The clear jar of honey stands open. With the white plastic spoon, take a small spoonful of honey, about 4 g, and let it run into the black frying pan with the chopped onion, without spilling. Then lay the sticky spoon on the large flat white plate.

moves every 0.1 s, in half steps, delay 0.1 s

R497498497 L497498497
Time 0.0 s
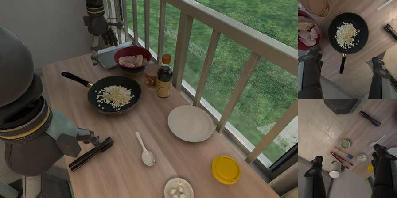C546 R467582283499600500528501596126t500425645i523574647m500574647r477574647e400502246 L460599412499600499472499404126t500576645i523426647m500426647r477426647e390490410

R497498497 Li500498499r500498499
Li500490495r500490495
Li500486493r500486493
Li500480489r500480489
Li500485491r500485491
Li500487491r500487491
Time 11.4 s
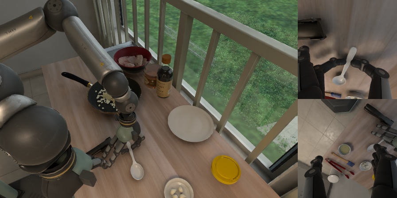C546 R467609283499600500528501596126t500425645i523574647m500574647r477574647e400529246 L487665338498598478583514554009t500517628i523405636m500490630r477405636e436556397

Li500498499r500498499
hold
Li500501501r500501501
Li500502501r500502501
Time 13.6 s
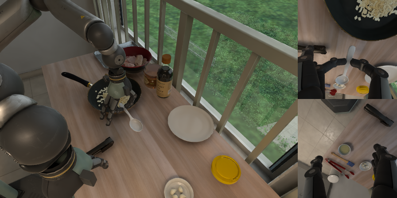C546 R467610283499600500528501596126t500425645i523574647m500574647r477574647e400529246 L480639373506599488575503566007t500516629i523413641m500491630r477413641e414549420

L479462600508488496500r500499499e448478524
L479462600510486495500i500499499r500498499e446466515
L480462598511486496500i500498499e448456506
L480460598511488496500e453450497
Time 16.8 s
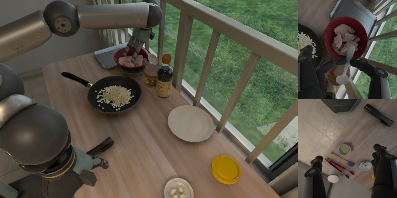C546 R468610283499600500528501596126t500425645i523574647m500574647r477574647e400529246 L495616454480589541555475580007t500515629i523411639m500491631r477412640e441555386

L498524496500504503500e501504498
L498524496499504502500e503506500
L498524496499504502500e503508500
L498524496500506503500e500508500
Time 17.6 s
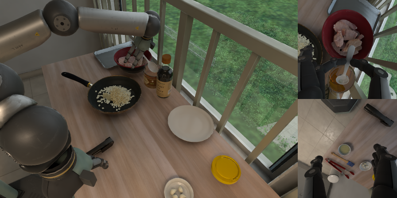C546 R468610283499600500528501596126t500425645i523574647m500574647r477574647e400529246 L496627453479588542561478576007t500515629i523411639m500491631r477412640e440554387

L496496499500500500500
hold
hold
hold
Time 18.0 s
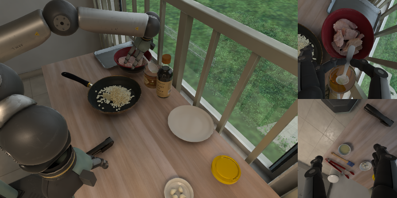C546 R467609283499600500528501596126t500425645i523574647m500574647r477574647e400529246 L496627453479588542561478576007t500515629i523411639m500491631r477412640e440554387

hold
hold
hold
hold
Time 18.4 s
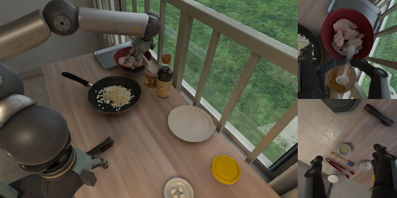C546 R467610283499600500528501596126t500425645i523574647m500574647r477574647e400529246 L496627453479588542561478576007t500515629i523411639m500491631r477412640e440554387

L497502497
L497506497
hold
L493500499498500499500
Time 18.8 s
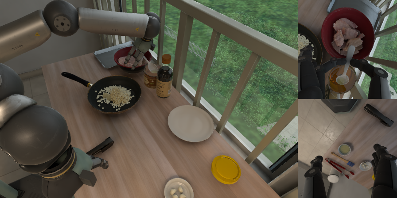C546 R467610283499600500528501596126t500425645i523574647m500574647r477574647e400529246 L496628452479588542561478576007t500515629i523411639m500491631r477412640e441555387

L489504504491498492500
L484508510482496485500
L481510510474496481500
L482508509473498480500
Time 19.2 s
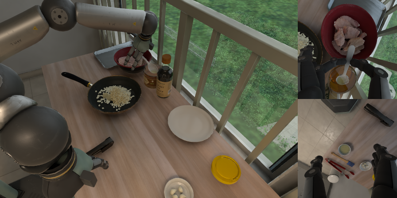C546 R468610283499600500528501596126t500425645i523574647m500574647r477574647e400529246 L495630453484592536559480578007t500515629i523411639m500491631r477412640e437552393

L485504506474498478500
L488500505476498479500
L489498504476498479500
L492498504476498479500
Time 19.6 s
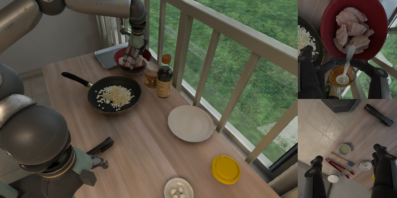C546 R467609283499600500528501596126t500425645i523574647m500574647r477574647e400529246 L493632455496598519555486582007t500515629i523411639m500491631r477412640e425547408

L493498502477498481500
L494498500482500485500
L496498499489500491500
L497496497495500496500
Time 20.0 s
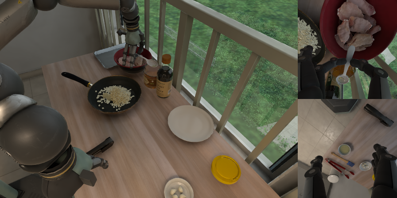C546 R467609283499600500528501596126t500425645i523574647m500574647r477574647e400529246 L492632455511599501553493585007t500515629i523411639m500491631r477412640e415548418

hold
hold
hold
hold
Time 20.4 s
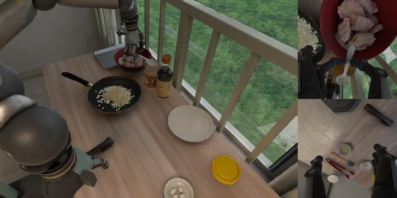C546 R468610283499600500528501596126t500425645i523574647m500574647r477574647e400530246 L492632455513599499553494585007t500515629i523411639m500491631r477412640e414548419

hold
hold
hold
hold
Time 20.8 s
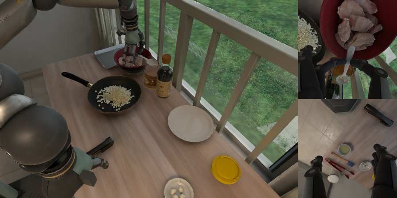C546 R467610283499600500528501596126t500425645i523574647m500574647r477574647e400529246 L492632455513599499553494585007t500515629i523411639m500491631r477412640e414548419

hold
hold
L500492497509500508500
L504486495520502517500
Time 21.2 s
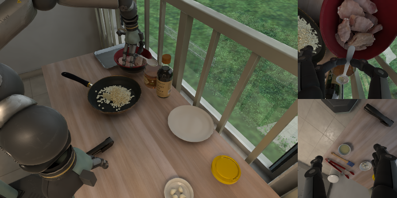C546 R467610283499600500528501596126t500425645i523574647m500574647r477574647e400529246 L492632455513599499553494585007t500515629i523411639m500491631r477412640e414548419

L511482491524502521500
L512484489526502522500
L511492491524502521500
L509498489521504518500
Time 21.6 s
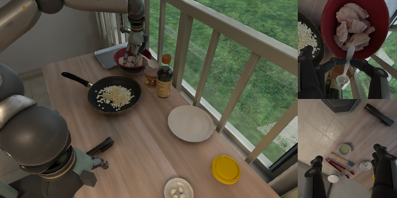C546 R468610283499600500528501596126t500425645i523574647m500574647r477574647e400530246 L494629455501599512554489583007t500515629i523411639m500491631r477412640e426547406

L506500490520502514500
L507502488520502514500
L507502488517502514500
L507504488515502513500
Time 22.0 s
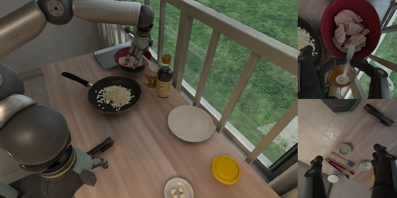C546 R468610283499600500528501596126t500425645i523574647m500574647r477574647e400529246 L496629453489595528558483580007t500515629i523411639m500491631r477412640e436551394

L504502493510502506500
L497500497502500501500
L489502504488498493500
L484510510478496486500
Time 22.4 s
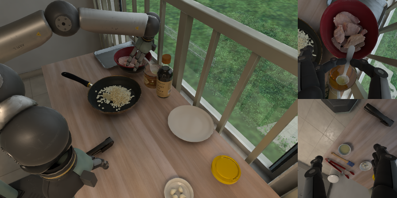C546 R468610283499600500528501596126t500425645i523574647m500574647r477574647e400529246 L498630452482591536560481578007t500515629i523411639m500491631r477412640e440556389

L483512511473494482500
L484512510471496481500
L485508506471498478500
L486506504472498477500
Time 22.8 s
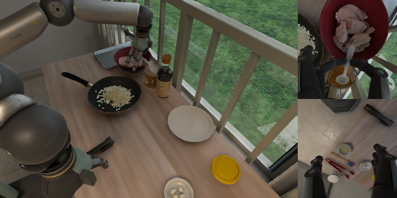C546 R467609283499600500528501596126t500425645i523574647m500574647r477574647e400529246 L495633454492598518556489582007t500515629i523411639m500491631r477412640e432552401

L489498504476498479500
L489490504482500485500
L492484501486500488500
L492484501488500490500
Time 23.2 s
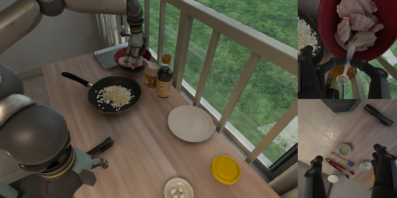C546 R467609283499600500528501596126t500425645i523574647m500574647r477574647e400529246 L494634454506600501554496584007t500515629i523411639m500491632r477412640e422550413

L494488500
hold
hold
hold
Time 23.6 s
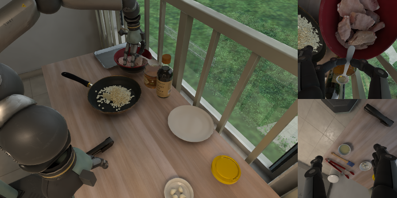C546 R467609283499600500528501596126t500425645i523574647m500574647r477574647e400530246 L494632455511599495554498584007t500515629i523411639m500491632r477412640e419550416

hold
hold
hold
hold
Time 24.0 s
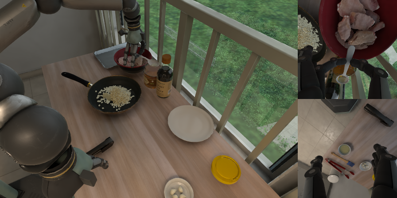C546 R467610283499600500528501596126t500425645i523574647m500574647r477574647e400529246 L494632455511599495554498584007t500515629i523411639m500491632r477412640e419550416

hold
hold
hold
hold
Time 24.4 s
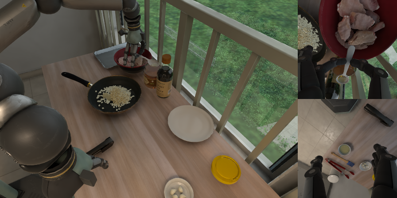C546 R468610283499600500528501596126t500425645i523574647m500574647r477574647e400529246 L494632455511599495554498584007t500515629i523411639m500491632r477412640e419550416

hold
L476498485498494499500
L455498473498490499500e451496543
L437496463499488502500e432506555
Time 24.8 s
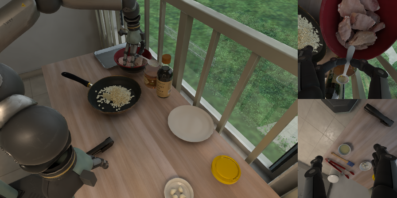C546 R468610283499600500528501596126t500425645i523574647m500574647r477574647e400529246 L493632454511599495553498585007t500515629i523411639m500491632r477412640e416549418

L428496458499486502500i500501501
L429496454499486502500
L434498455497488503500i500503501m500505497r500502501e436510535
L435498456497488503500i500502501m500506497r500503502e442494522
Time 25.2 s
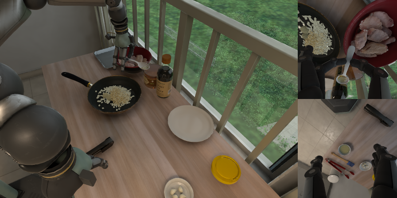C546 R467609283499600500528501596126t500425645i523574647m500574647r477574647e400529246 L479632445511599495544499590007t500515629i523411640m500491632r477412640e398552431

L431496452497486503500i500502501r500503502e439480514
L423496446497484503500i500502501r500503502e431466507
L416496442497482503500i500501501m500504497r500501500e432450497
L412498439495480506500m500505497e440458494
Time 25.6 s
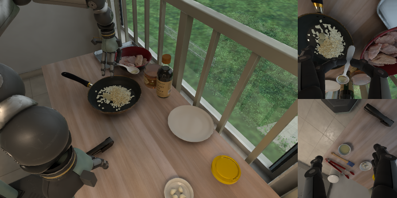C546 R468610283499600500528501596126t500425645i523574647m500574647r477574647e400530246 L467632436510599495536501593007t500515629i523414641m500491631r477414641e383548435

L417496440490480512500t500496498i500501501e455472494
L432494448485482518500i500501500e485472487
L450492457481484526500i500500499r500499500e511472483
L465490468478486529500i500498499r500498499e534472479
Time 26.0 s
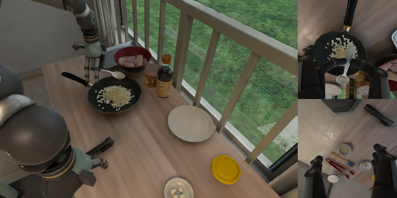C546 R467609283499600500528501596126t500425645i523574647m500574647r477574647e400530246 L447631422503599490520509598007t500515629i523415642m500491631r477415641e372540433

L472490474478488529500i500497498r500498499e542476478
L477490478477488528500e548476475
L481492479478486526500t500497498e546486479
L483490480478484526500m500504498e548490480
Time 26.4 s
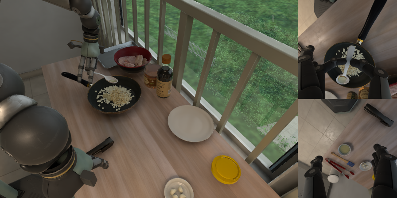C546 R468610283499600500528501596126t500425645i523574647m500574647r477574647e400530246 L440630416483595474506527596007t500515629i523413640m500491631r477413641e380534429

L483492480478482526500e546492479
L484492479478482526500
L486492480479484524500
L490492484478482523500
